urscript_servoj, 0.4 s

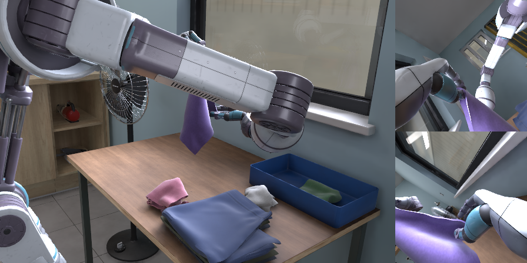R joints 82 34 -102 80 19 42 138, 668 80 245, -53 85 0, 85 53 0, 35, tips 21 30 154, 30 86 154, 6 86 155. L joints 111 61 -113 107 18 50 53, 592 90 445, 9 -84 -54, 17 55 -82, 0, tips 22 -48 154, 30 -68 156, 6 -65 154. Torso joints 537. Base. Camera -205 -988 619, 56 77 -31, 81 -59 2
servoj([1.4370, 0.5984, -1.7811, 1.3943, 0.3303, 0.7308, 2.4134]) # right
rq_move(180) # right
set_thumb([0.021, 0.030, 0.154]) # right
set_index([0.030, 0.086, 0.154]) # right
set_middle([0.006, 0.086, 0.155]) # right
servoj([1.9318, 1.0622, -1.9668, 1.8622, 0.3110, 0.8775, 0.9321]) # left
rq_move(255) # left
set_thumb([0.022, -0.048, 0.154]) # left
set_index([0.030, -0.068, 0.156]) # left
set_middle([0.006, -0.065, 0.154]) # left
set_torso([0.537])
set_base([0.000, 0.000, 0.0000])

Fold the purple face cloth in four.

servoj([1.4287, 0.5906, -1.7737, 1.4122, 0.3335, 0.7042, 2.4021]) # right
rq_move(179) # right
set_thumb([0.022, -0.064, 0.149]) # left
set_index([0.029, -0.055, 0.152]) # left
set_middle([0.006, -0.060, 0.153]) # left
set_base([0.000, 0.000, 0.0001])
